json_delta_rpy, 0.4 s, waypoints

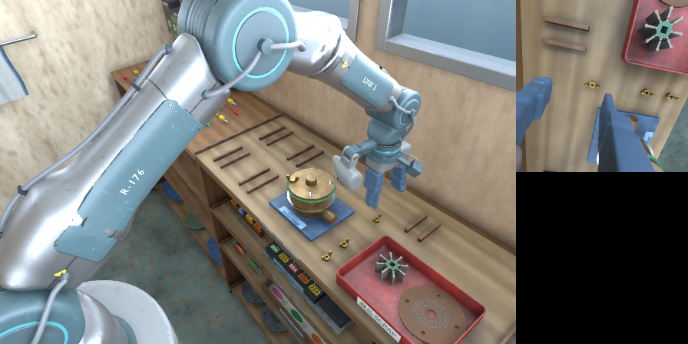R 681 -20 93, -1 1 -100, -99 11 1, 69. Base. Camera 162 -356 676, 41 65 -64, 80 -59 -8

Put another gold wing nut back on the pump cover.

{"arm": {"position": {"x": -1.1, "y": -3.2, "z": -37.3}, "rotation": {"roll": 0.1, "pitch": -0.5, "yaw": 6.3}, "grip": 0.42}, "base": {"forward": 0.0, "left": -0.1, "turn_left": 0.0}}
